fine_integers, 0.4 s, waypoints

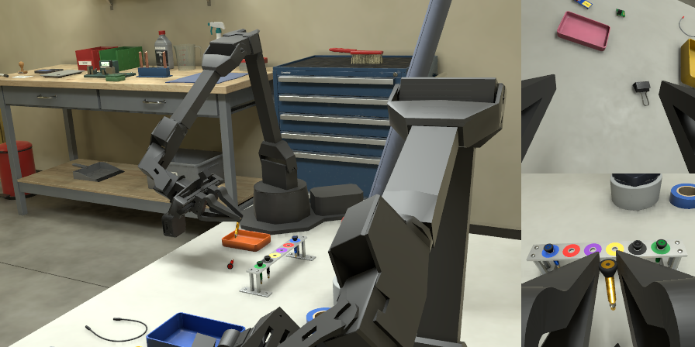R 191 -200 111, -75 51 -42, 57 82 -4, 10. L 308 546 199, 64 -52 -57, -47 -85 24, 66. Camera 289 1048 551, -12 -95 -27, -99 14 -6
19066,-20050,11082,-6311,-19179,-3548,1049,30818,54598,19889,24084,-4730,11390,6600

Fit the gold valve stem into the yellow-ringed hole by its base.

13656,-15900,10547,-6279,-19079,-3498,49,30819,54597,19892,24079,-4730,11402,6600
